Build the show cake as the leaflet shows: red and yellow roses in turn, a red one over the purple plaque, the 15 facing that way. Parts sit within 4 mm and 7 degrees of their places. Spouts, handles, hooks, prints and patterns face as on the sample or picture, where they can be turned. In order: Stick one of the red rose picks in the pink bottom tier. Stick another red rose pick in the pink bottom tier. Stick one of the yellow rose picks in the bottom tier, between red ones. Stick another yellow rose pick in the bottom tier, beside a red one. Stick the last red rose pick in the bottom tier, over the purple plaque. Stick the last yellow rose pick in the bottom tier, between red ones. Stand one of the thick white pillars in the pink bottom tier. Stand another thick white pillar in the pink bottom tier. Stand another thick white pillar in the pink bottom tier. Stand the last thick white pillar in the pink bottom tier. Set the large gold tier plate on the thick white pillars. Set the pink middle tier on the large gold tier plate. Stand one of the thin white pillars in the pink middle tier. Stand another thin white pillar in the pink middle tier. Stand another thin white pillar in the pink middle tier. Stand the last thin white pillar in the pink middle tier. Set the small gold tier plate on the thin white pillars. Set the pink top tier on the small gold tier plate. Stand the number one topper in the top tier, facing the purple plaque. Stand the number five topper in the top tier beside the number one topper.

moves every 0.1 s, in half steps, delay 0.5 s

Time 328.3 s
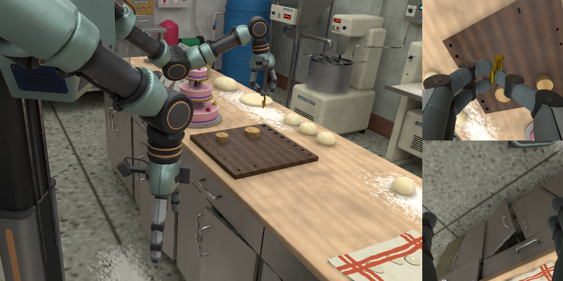C524 R485619406500600500507500600126t500425646i512574647m488574647e434511369 L557611609521598499402521502002t500510645i512492646m488492646e473589601

L509480549501514498500t500492497i500506498m500506498
L504492527
L499496509i500507497
Lm500506497
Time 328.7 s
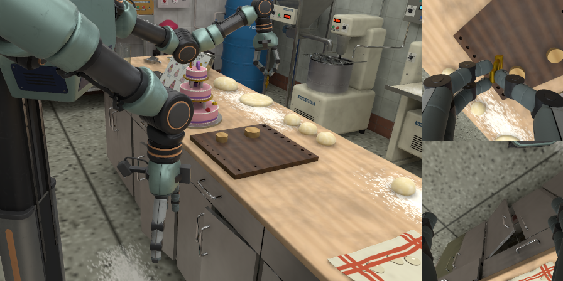C524 R485619406500600500507500600126t500425646i512574647m488574647e434511369 L561597625520598495404521520002t500510645i512492646m488492646e479575606

hold
hold
hold
Lt500493497i500505498m500505498
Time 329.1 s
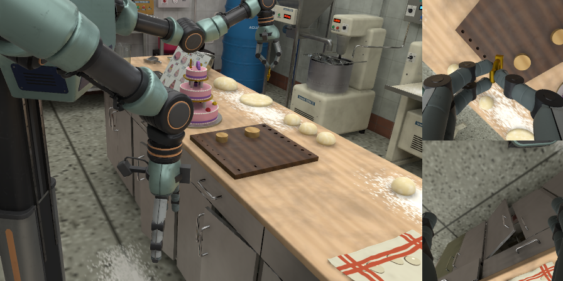C524 R485619406500600500507500600126t500425646i512574647m488574647e434511369 L563594634520598493406521528002t500510645i512491647m488492647e483565607

L495498497t500494497m500504498
hold
hold
hold
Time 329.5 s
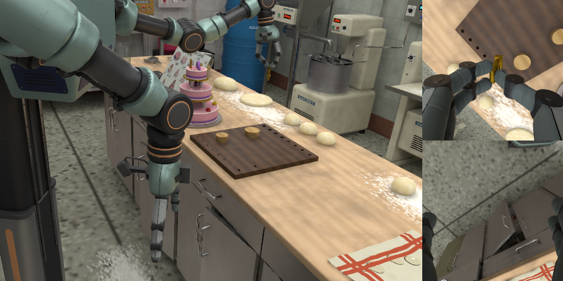C524 R485619406500600500507500600126t500425646i512574647m488574647e434511369 L563594634520598494406521528001t500510645i512492646m488492646e483566607

B500501504
B501504514
B502508528
B503511543
B504514554
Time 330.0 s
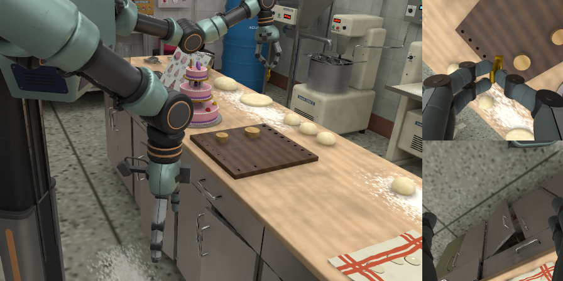C524 R485619406500600500507500600126t500425646i512574647m488574647e434511369 L562594633520598494406521528002t500510645i512492646m488492646e483566607

B505517564
B505519570
B504518570
B504518569
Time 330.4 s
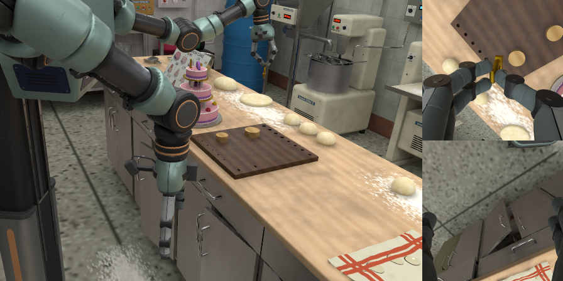C524 R489619410500600501502499600126t500425646i512574647m488574647e440511372 L557593641520598495405521524002t500510645i512492646m488492646e479566612

B504517565
B503514557
B502511546
B502508531
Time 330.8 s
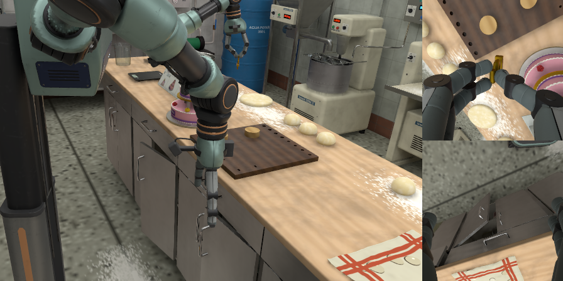C524 R509619440500600500481500598126t500425646i512574647m488574647e473511394 L527594680521598499402521503002t500510645i512492646m488492646e452566637

B502504517
hold
hold
hold
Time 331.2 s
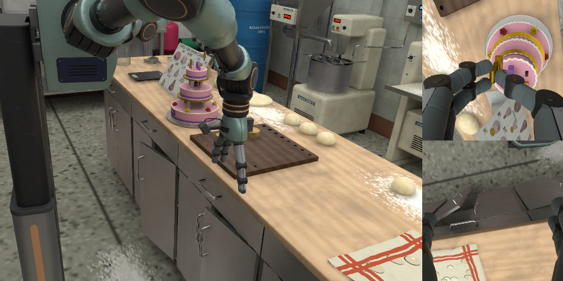C524 R519619466500600500465500594126t500425646i512574647m488574647e489511411 L495594705521598503403521487002t500510645i512492646m488492646e434566648

L496498497
hold
hold
hold
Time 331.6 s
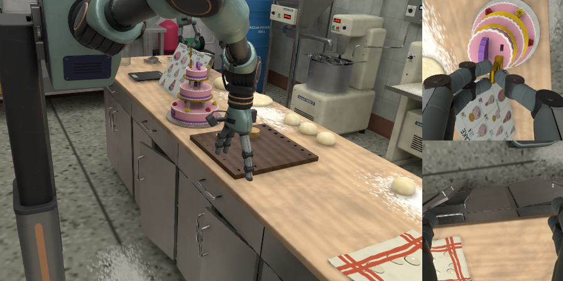C524 R522619476500600500459500591126t500425646i512574647m488574647e495511419 L483594713521598504404521481002t500510645i512492646m488492646e426566652

hold
hold
L496508493500502496500
L493524495501504490500
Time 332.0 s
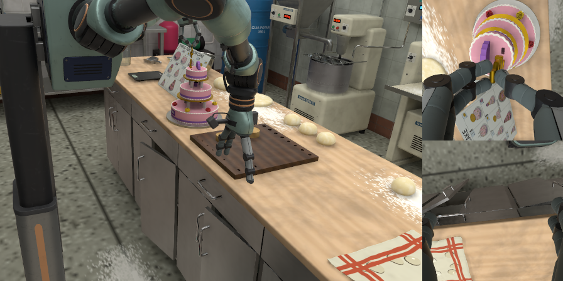C524 R523619475500600500459500591126t500425646i512574647m488574647e495511418 L484593712521598504404521481002t500510645i512492646m488492646e426566651

L490538499501504486500
L488546500500506484500
L490538499501506486500
L495526496500504488500
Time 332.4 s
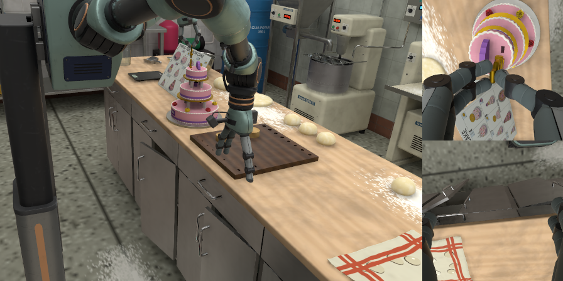C524 R523619475500600500459500591126t500425646i512574647m488574647e495511419 L484594712521598504404521481002t500510645i512492646m488492646e426566652

L497512495
hold
hold
L499498498
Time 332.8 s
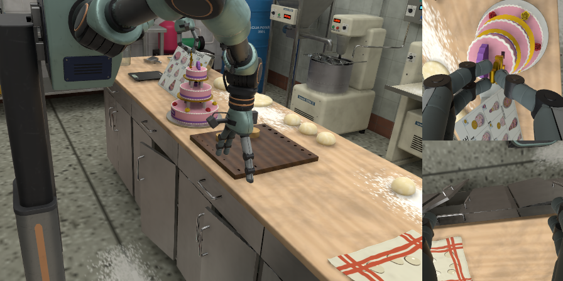C524 R522619475500600500459500591126t500425646i512574647m488574647e495511418 L483602712530595504406530484002t500510645i512492646m488492646e417573652

hold
L497500499
L499504498
L499510498
